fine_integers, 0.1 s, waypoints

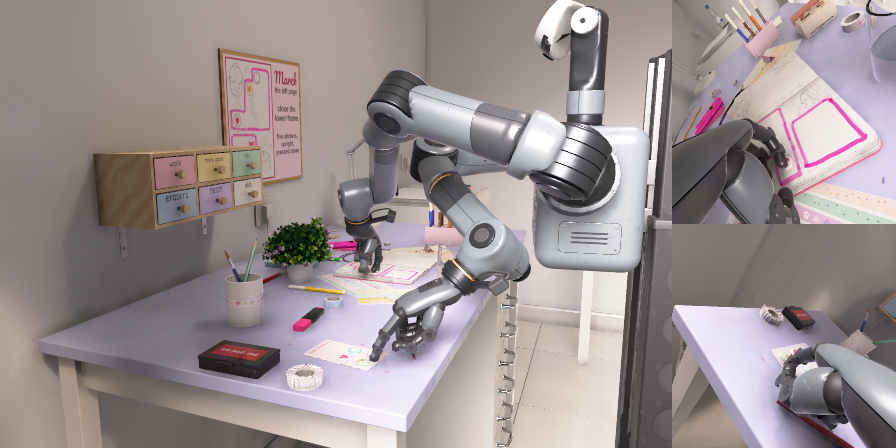R 311 289 3, 11 3 -99, 96 27 11, 0, tips 35 77 95, 30 110 121, 6 40 65, -13 38 59. L 505 -158 12, 4 12 -99, 0 99 12, 12, tips 17 -26 107, 26 -65 108, 6 -44 75, -13 -40 67. Base. Camera 155 1147 376, 31 -94 -17, -95 -31 -2
31073,28942,341,18558,24481,1388,0,3503,7709,9472,2955,11038,12079,560,3995,6470,-1305,3785,5930,50510,-15844,1249,57,30960,1833,1163,1707,-2613,10729,2562,-6489,10798,560,-4363,7496,-1310,-4024,6668,0,0,0

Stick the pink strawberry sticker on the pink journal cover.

31102,28842,40,18610,24618,1027,0,3499,7715,9476,2950,10385,12292,560,3997,6461,-1283,3789,5921,50316,-15088,2698,78,31030,1887,1106,1707,-2762,10729,2566,-6513,10991,560,-4394,7538,-1310,-4023,6608,21,2,7
